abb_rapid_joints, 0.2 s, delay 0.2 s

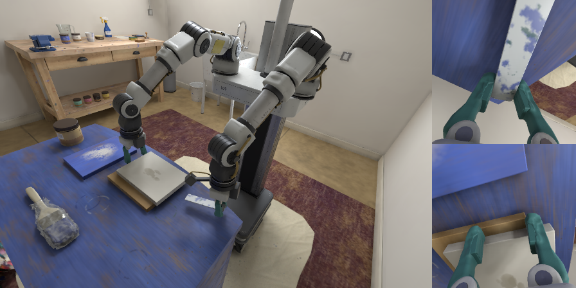R joints -10 72 -19 60 23 51 80, 588 -178 888, 0 0 -100, -100 0 0, 50. L joints 13 68 23 70 -36 48 -52, 572 184 889, 3 8 -100, -96 -28 -5, 18. Torso joints 740. Camera 892 351 1357, -69 -44 -57, -59 80 9
T_ROB_R: MoveAbsJ [-10.2,71.8,-18.6,60.1,22.7,51.3,79.8], vmax, fine, tool0;
T_ROB_R: g_MoveTo 50.0;
T_ROB_L: MoveAbsJ [12.9,68.1,22.9,69.7,-36.1,47.6,-52.2], vmax, fine, tool0;
T_ROB_L: g_MoveTo 18.3;
Set_torso [740.4];

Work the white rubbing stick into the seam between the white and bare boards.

T_ROB_L: MoveAbsJ [12.7,71.4,26.4,65.2,-41.2,49.9,-63.7], vmax, fine, tool0;
T_ROB_L: g_MoveTo 0.4;
